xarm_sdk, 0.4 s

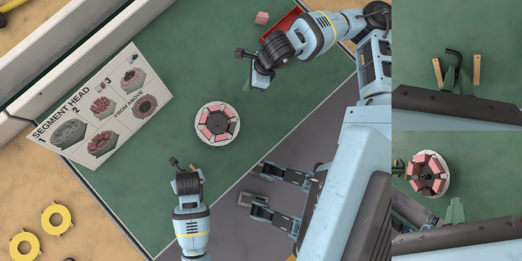R 371 -331 160, 13 32 -94, 16 -94 -30, 0. L 471 30 13, 2 2 -100, -76 -66 -3, 11. Base. Camera 470 -53 1042, 3 -10 -99, -96 -30 0
right.set_servo_cartesian([371.4, -331.4, 160.1, -162.6, -10.2, 6.7])
right.set_gripper_position(0)
left.set_servo_cartesian([471.1, 30.2, 12.5, -178.6, 0.1, -49.1])
left.set_gripper_position(88)
base.move(0.0, 0.0, 0.0)

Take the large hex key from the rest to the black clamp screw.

right.set_servo_cartesian([371.4, -331.5, 160.0, -162.5, -10.2, 6.7])
left.set_servo_cartesian([470.5, 29.8, 15.5, -178.6, 0.1, -49.1])
left.set_gripper_position(0)
base.move(0.0, -0.1, 0.0)
